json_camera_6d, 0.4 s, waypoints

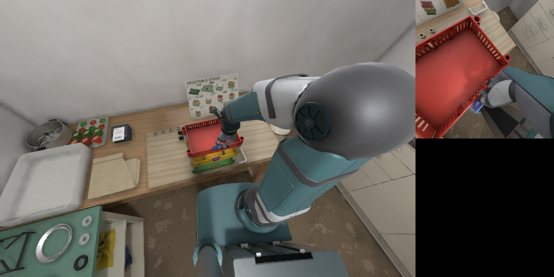R 50 38 697, -56 62 55, 75 9 66, 0, tips 21 54 116, 20 41 64, 5 40 112. Base. Head -4 58. Camera 935, 0 -54 -84
{"arm": {"position": [0.050, 0.038, 0.697], "rotation": [-0.358, -0.777, 0.517, 0.749, 0.092, 0.656], "gripper": 0.000, "thumb": [0.021, 0.054, 0.116], "index": [0.020, 0.041, 0.064], "middle": [0.005, 0.040, 0.112]}, "base": [0.000, 0.000, 0.000], "head": [-0.064, 1.006]}

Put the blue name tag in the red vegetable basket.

{"arm": {"position": [0.048, 0.039, 0.696], "rotation": [-0.358, -0.778, 0.517, 0.750, 0.090, 0.655], "gripper": 0.000, "thumb": [0.019, 0.056, 0.114], "index": [0.020, 0.041, 0.065], "middle": [0.006, 0.038, 0.110]}, "base": [0.000, 0.000, 0.000], "head": [-0.064, 1.006]}
